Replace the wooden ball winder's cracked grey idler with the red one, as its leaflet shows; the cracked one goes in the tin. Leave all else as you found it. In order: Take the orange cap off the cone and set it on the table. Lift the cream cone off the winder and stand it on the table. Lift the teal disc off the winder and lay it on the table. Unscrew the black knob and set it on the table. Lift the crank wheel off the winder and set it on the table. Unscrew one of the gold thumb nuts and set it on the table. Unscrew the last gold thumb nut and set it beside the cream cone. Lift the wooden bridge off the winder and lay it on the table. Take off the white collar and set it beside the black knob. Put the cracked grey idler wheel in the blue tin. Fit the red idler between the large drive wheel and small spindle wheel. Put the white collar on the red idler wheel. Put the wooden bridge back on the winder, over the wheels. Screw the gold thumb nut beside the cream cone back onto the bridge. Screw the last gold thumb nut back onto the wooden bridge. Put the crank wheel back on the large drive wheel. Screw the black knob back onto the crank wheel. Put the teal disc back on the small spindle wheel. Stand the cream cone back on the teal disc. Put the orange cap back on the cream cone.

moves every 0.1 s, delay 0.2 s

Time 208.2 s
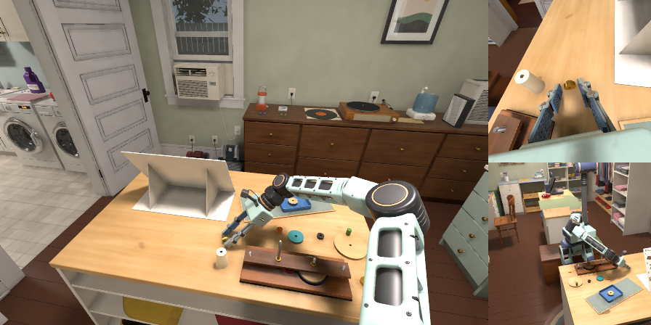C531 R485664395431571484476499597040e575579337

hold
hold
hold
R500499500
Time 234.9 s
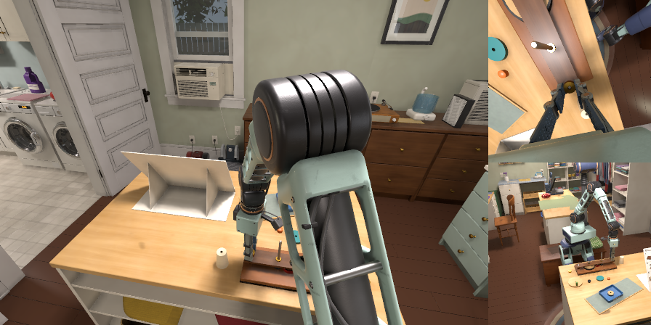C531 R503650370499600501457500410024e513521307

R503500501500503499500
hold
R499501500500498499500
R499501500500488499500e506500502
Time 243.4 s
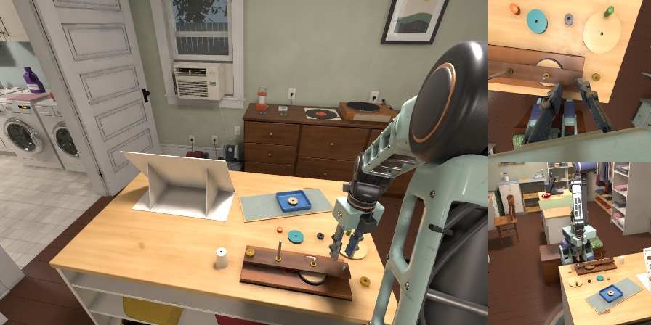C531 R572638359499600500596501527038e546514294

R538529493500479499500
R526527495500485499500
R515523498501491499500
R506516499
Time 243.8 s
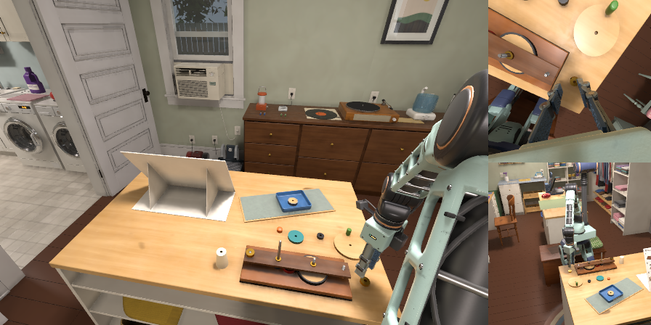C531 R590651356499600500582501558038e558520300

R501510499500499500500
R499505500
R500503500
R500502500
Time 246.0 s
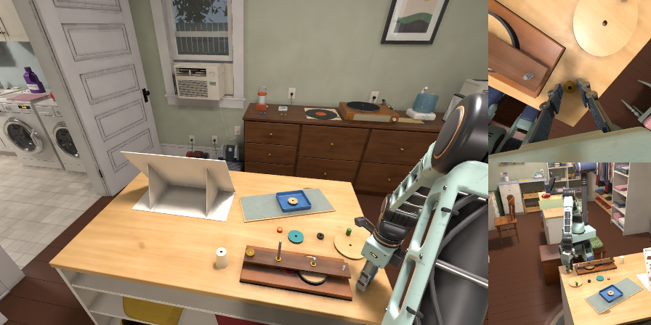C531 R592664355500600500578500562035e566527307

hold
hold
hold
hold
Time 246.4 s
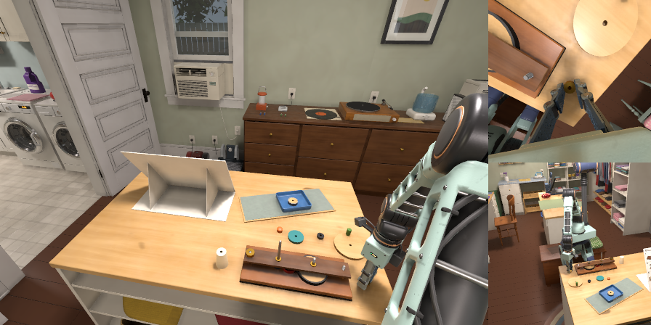C531 R592664355499600500578500562025e566527307

R500496500
R499489500500498500500
R494476501500486500500
R489466502500472500500
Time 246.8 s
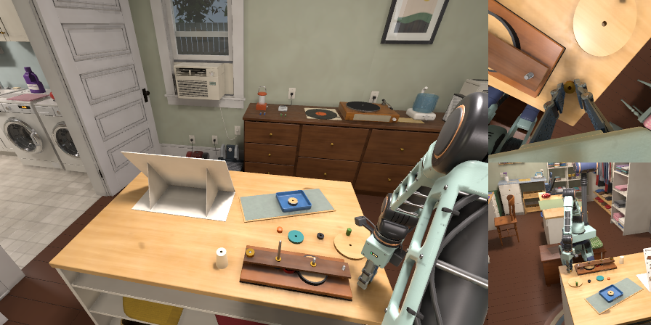C531 R592663355500600500578500563024e565526306

R483461503500460500500
R480461504500452500500
R479464504500449500500
R479466505500448501500
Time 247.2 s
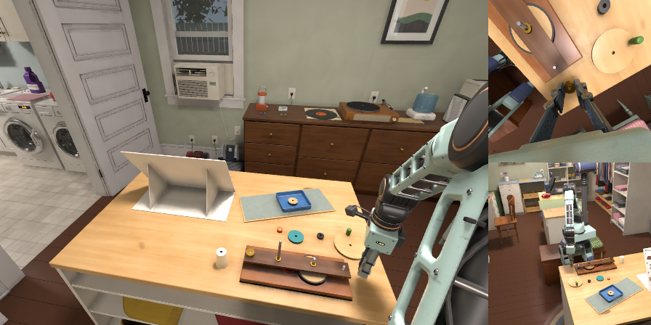C531 R586648356500600500540499592024e561520298

R479469504500449501500
R481474504500453501500
R485483503500464500500
R491493502500476500500
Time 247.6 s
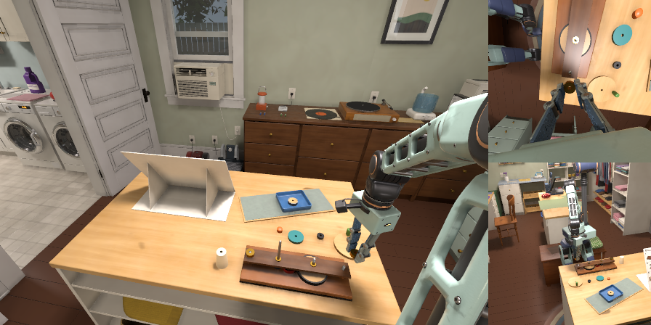C531 R577633358501600500465500594024e557514289

R496501501500489501500
R499506501500497501500
R500506500
R500504500
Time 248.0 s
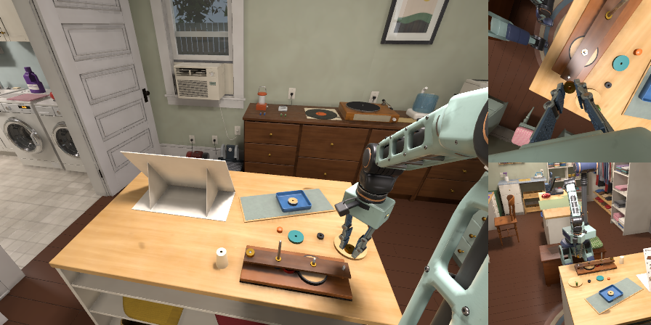C531 R573631359500600500438500579024e556513287

hold
R500501500
hold
hold
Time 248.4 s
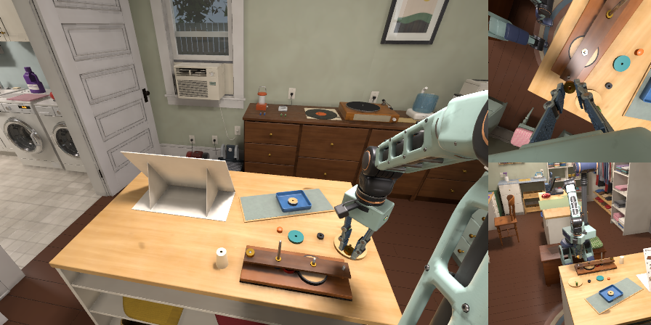C531 R573632359500600500438500579025e556514288

hold
R500507499
R501516499
R501525499
R501530498
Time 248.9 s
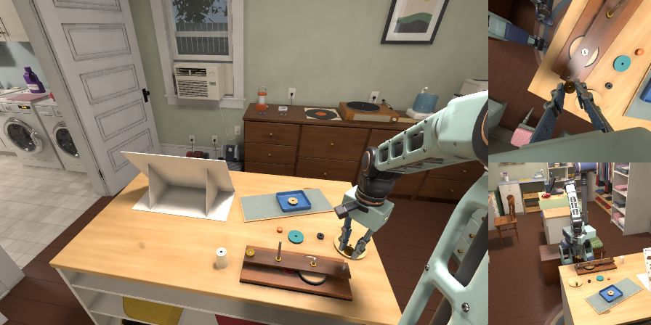C531 R574634359500600500438500579025e557514288

R501526499
R500519499
R500512500
R500507500
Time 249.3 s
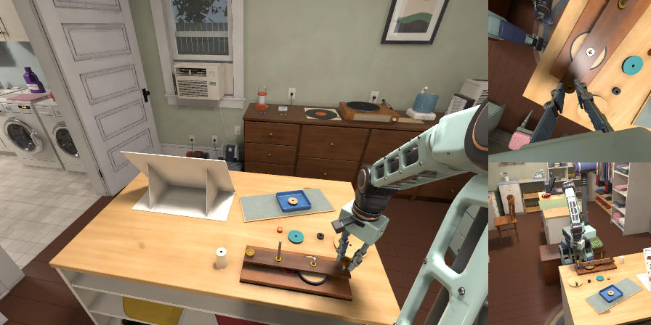C531 R574645358500600500438500579025e561518293

R500504500
hold
hold
hold
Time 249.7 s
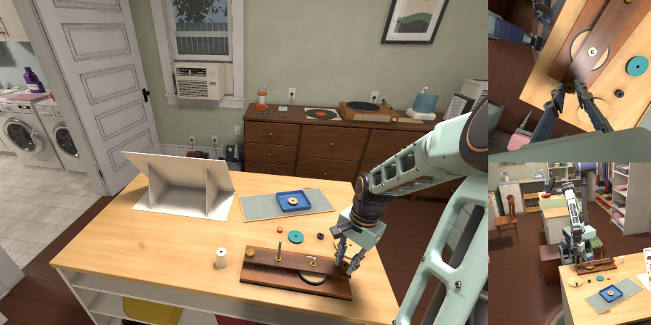C531 R574649358500600500438500579025e562519295

R500499500500506500500
R501499500500514500500
R501499500500531500500
R501499500500548500500
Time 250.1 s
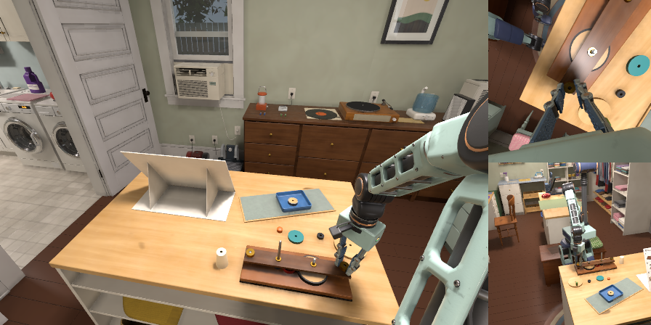C531 R574650358500600500441500581024e562519296

R501499500500555500500
R501499500499557499500
R501499500499557499500
R501499499500556499500
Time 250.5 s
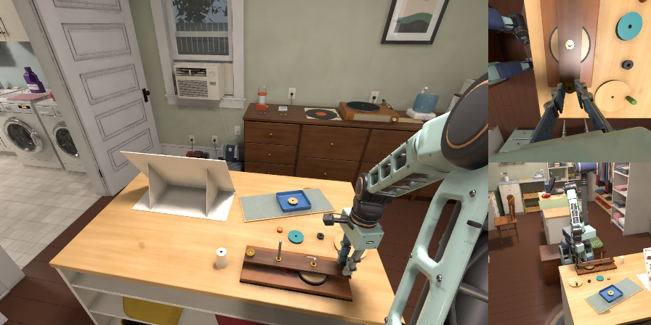C531 R574650358500600500500500600024e558518297

R501500499499557500500
R501500499499557500500
R501499499499556499500
R501499499499556499500
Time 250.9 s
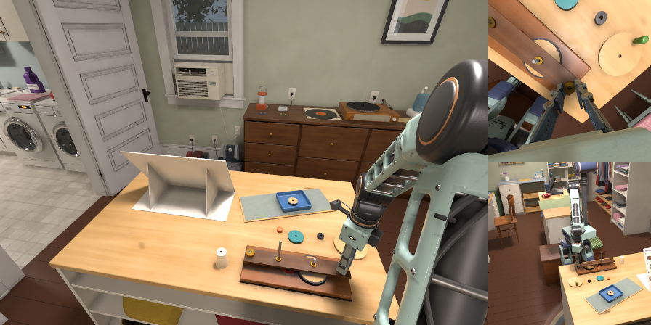C531 R574650358500600501577500564024e552518300

R502499499499556500500
R502499499499556500500
R501499499499556499500
R501499499499556499500
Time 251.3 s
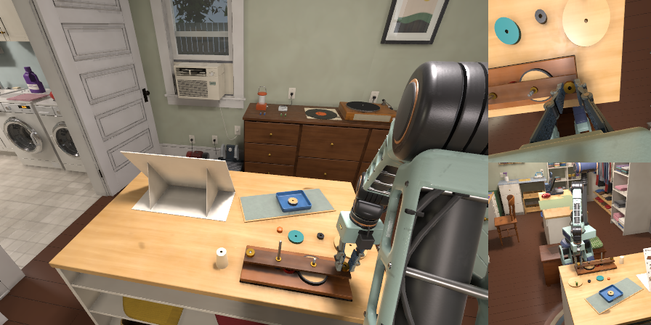C531 R574650358500600501597500474024e546518303

R502499499499557499500
R502499499499555499500
R502499499499556499500
R502499499499556499500
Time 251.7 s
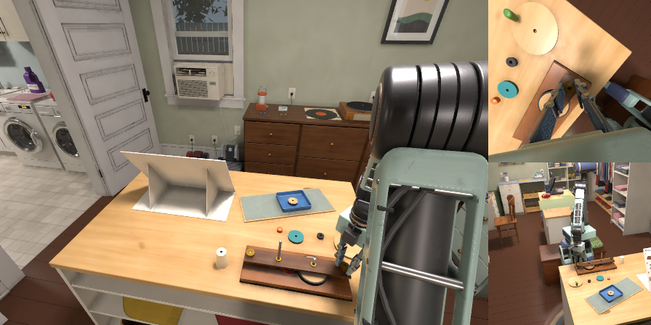C531 R574650358500600501553501415024e541518305

R502499499499556499500
R502499499499557499500
R502499499499556500500
R502499500499556500500
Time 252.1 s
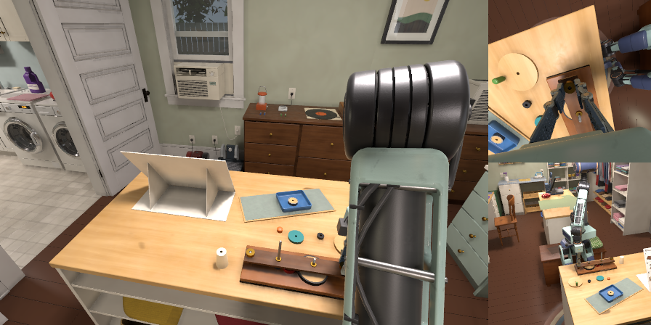C531 R574650358500600501470501404024e535519307

R502499500499556499500
R503499500499553499500
R503499500500541499500
R503499500500524499513
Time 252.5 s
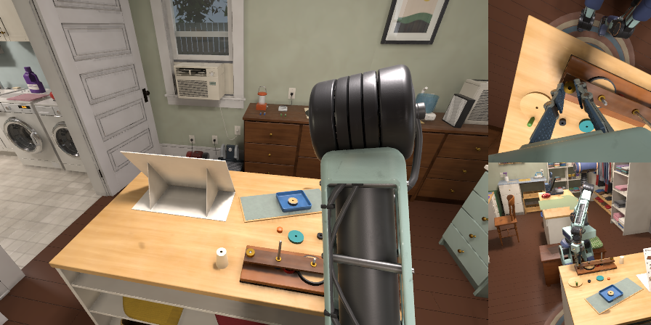C531 R573650358500600501409500460024e528521311

R503499500500511499500
hold
R499499500499500500500
R499500500499498500500
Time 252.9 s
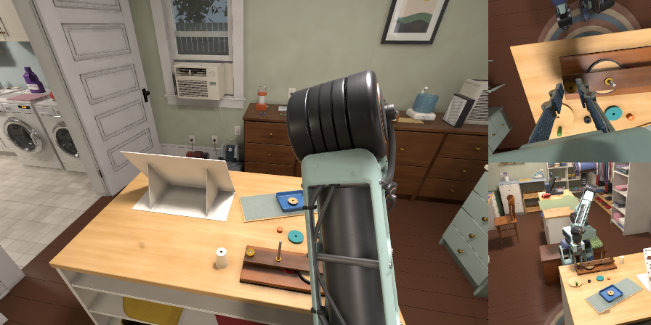C531 R574650358500600501400500501037e524523313

R500501500500488500500
R500501499500476500500
R500500499500462501500
R499500500500450501500
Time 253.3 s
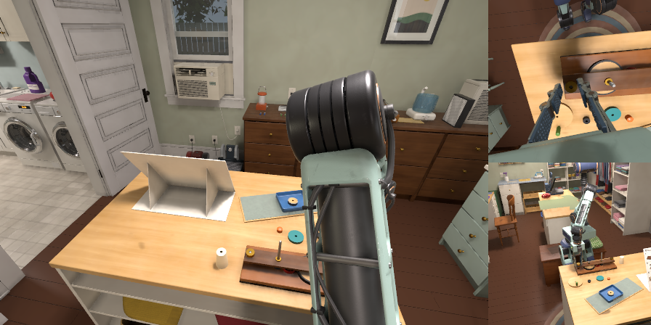C531 R574650358500600500400500494038e525523313

R500500500500445500500
R500500500500444500500
R500500500500445500500
R500500500500444500500
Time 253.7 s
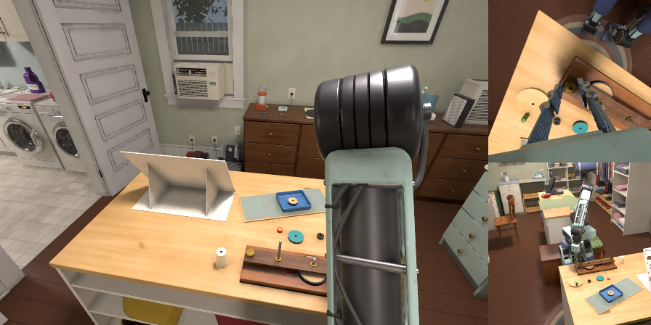C531 R574650358500600500428500431038e531521310

R499500500500444501500
R499500500500444501500
R500500500500443500500
R500500500500445500500
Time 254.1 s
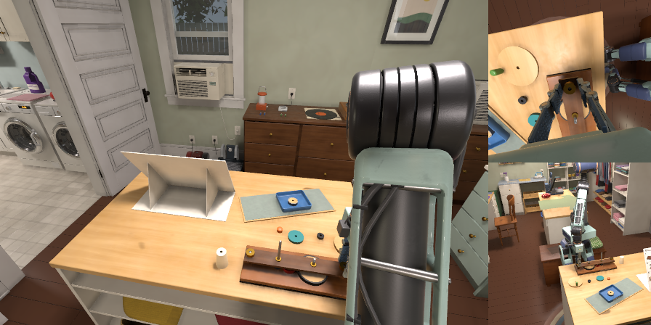C531 R574650358500600500516500401038e539518306

R500500500500445501500
R500500500500444501500
R500500500500444500500
R499499500500444500500
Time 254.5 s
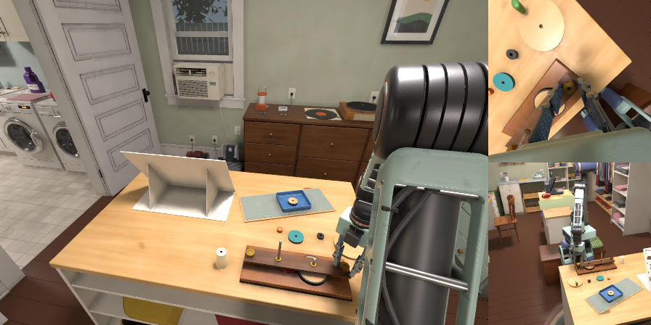C531 R574650358500600500579500438038e544518304

R499500500500445500500
R500500500500444500500
R500500500500444500500
R500500500500445501500
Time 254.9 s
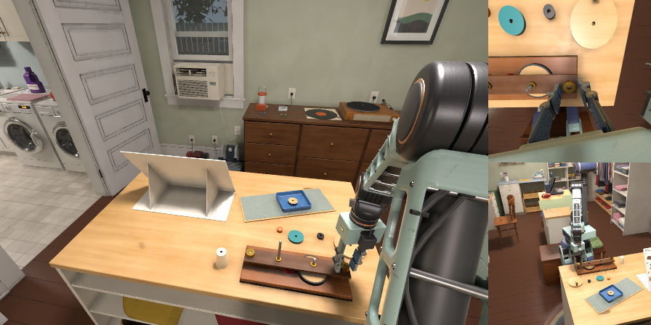C531 R574650358500600500598500519038e549518301

R500500500500444501500
R500500500500444500500
R499500500500444500500
R499500500500444501500
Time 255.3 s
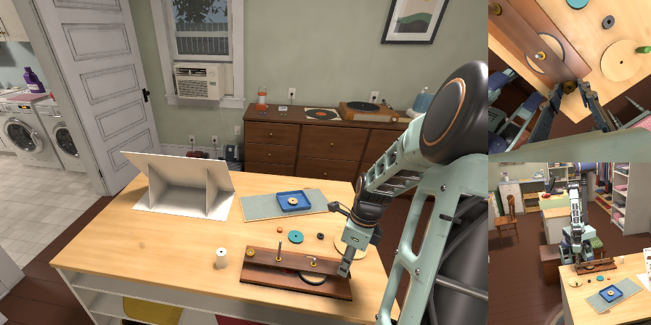C531 R574650358500600500550500587038e555518299

R500500500501445501500
R500500500501448500500
R500500500500460500500
R500500500500475500476
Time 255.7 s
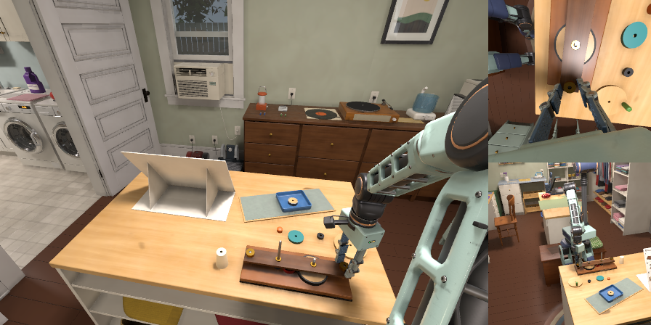C531 R574650358500600500467500594038e560519297

R500500500500489500500
R500500500500497500500
hold
hold
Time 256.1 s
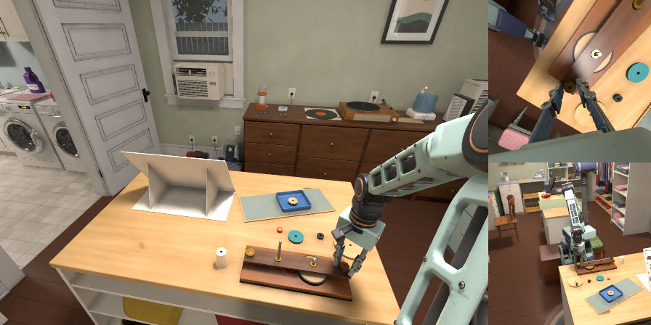C531 R574650358501600500431501572026e563519296

hold
hold
hold
R500500500500512500500
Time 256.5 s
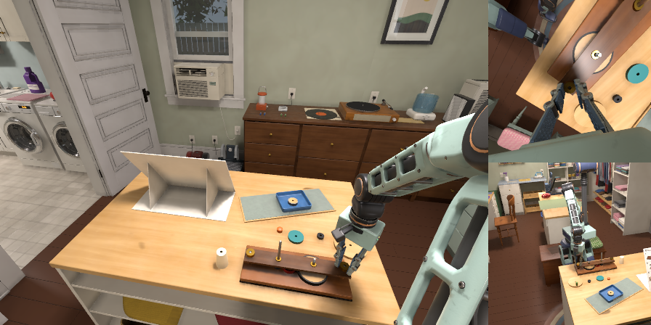C531 R574650358501600500430500572025e564519295

R500500500500525500500
R501500500500539500500
R501500500500550500500
R501500500500556500500
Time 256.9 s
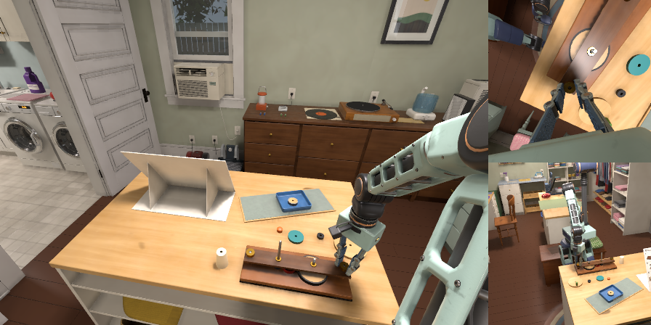C531 R574650358500600500445500584025e562519296

R501500500500557500500
R501500500499556499500
R501500500499556499500
R501500499499556500500
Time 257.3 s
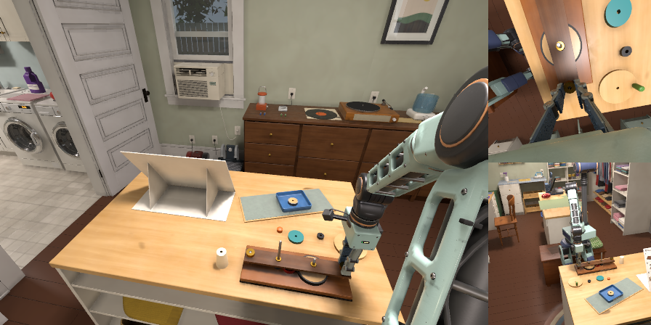C531 R574650358500600500533500594025e555518299

R501500499499557500500
R501500499499555499500
R501500499499556500500
R502500499499556500500
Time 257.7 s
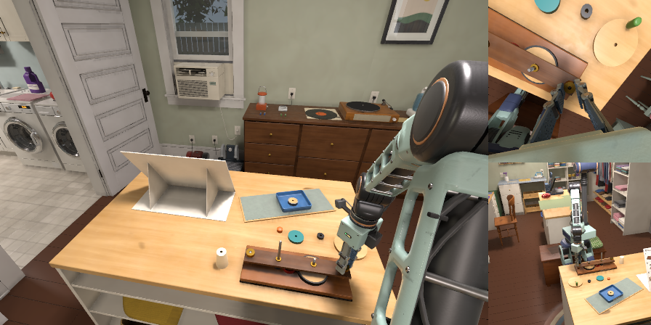C531 R574650358500600501593500537025e550518301

R501500499499556499500
R501500499499556500500
R502500499499556500500
R502500499499556499500
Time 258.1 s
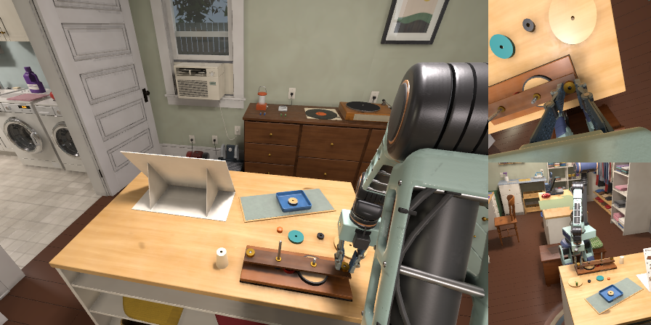C531 R574650358500600501593500464025e546518303

R502500499499556499500
R502500499499557499500
R502500499499557499500
R502500499499555499500
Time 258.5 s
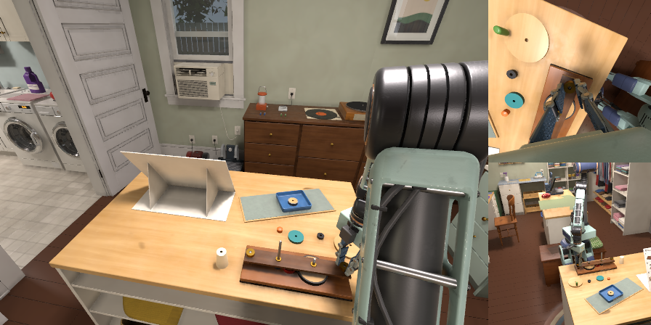C531 R574650358499600501534501406025e540518305

R502500499499555499500
R502500500499556499500
R502500500499557499500
R502500500499555499500
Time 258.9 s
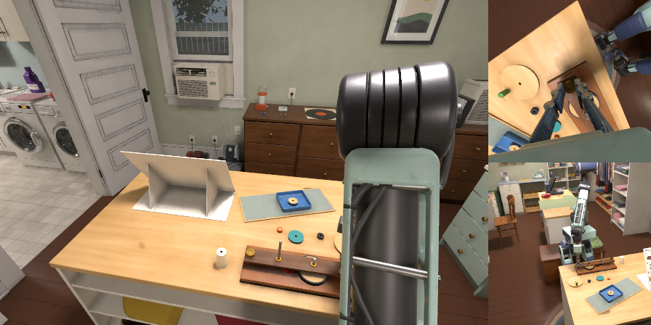C531 R574650358500600501451501413025e534520308

R503500500499553499500
R503500500499540499500
R503500500500524499513
R503500500500512499500
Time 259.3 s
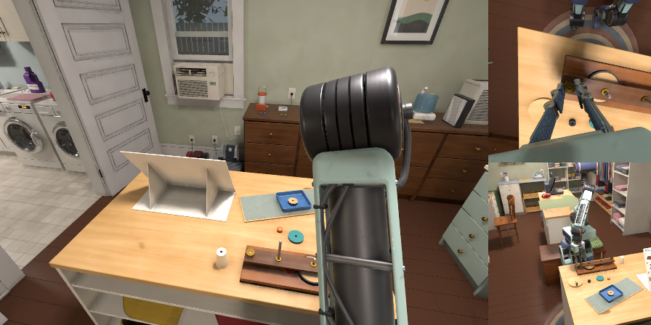C531 R573650358500600500402500479025e527522312

hold
hold
R499500500500497500500
R499500500500488500500
